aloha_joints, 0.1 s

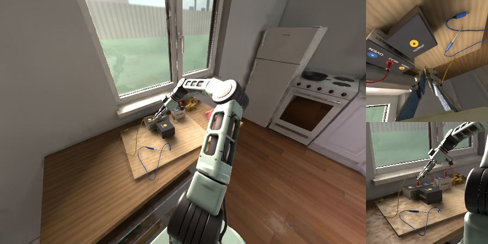R joints 70 56 58 76 -3 64 -90, 591 -208 163, 35 58 -74, -87 49 -3, 12. Torso joints 310. Base. Camera -15 79 639, 60 -51 -62, -65 -76 0
[1.219, 0.980, 1.007, 1.322, -0.046, 1.119, -1.564, 0.08, 0.310, 0.000, 0.000, 0.000]

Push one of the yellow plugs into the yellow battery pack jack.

[1.272, 1.120, 1.045, 1.187, 0.001, 1.251, -1.687, 0.00, 0.310, 0.000, 0.000, 0.000]
